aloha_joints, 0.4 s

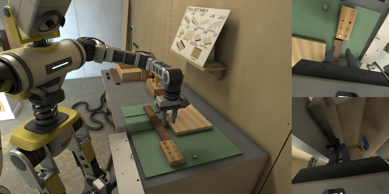R joints 43 35 -114 77 51 51 87, 353 -26 791, 36 93 0, 0 0 -100, 11. L joints 70 38 -71 93 75 -97 0, 477 181 963, 0 0 -100, -78 -63 0, 34. Torso joints 466. Base. Camera 615 -460 1431, -32 82 -48, 93 37 2
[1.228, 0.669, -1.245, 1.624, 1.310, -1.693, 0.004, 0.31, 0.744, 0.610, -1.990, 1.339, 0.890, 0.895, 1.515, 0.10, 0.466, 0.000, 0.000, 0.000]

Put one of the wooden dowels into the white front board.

[1.190, 0.503, -1.323, 1.478, 1.235, -1.592, 0.038, 0.31, 0.744, 0.611, -1.989, 1.340, 0.890, 0.898, 1.515, 0.00, 0.466, 0.000, 0.000, 0.000]
